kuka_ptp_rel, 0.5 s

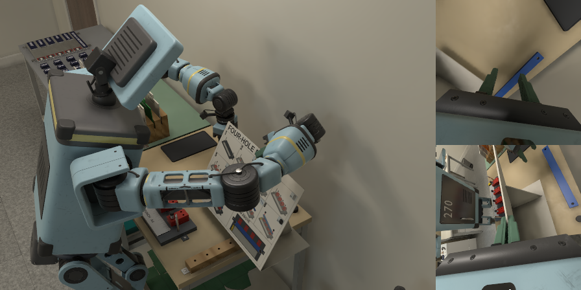R joints 115 31 -92 65 140 -98 128, 515 -142 307, -50 53 -68, 85 16 -50, 3. L joints 110 34 -103 95 90 -77 13, 504 162 129, -2 0 -100, 75 66 -2, 45. Torso joints 457. Base. Camera 8 -1279 1280, 25 76 -60, 94 -34 -4

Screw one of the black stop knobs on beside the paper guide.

R: PTP_REL {A1 0.16, A2 2.08, A3 -1.06, A4 -5.00, A5 -0.52, A6 -4.95, A7 -5.24}
R: GRIP(0.0)
L: PTP_REL {A1 -6.16, A2 -18.55, A3 1.81, A4 -30.50, A5 0.92, A6 0.93, A7 -35.33}
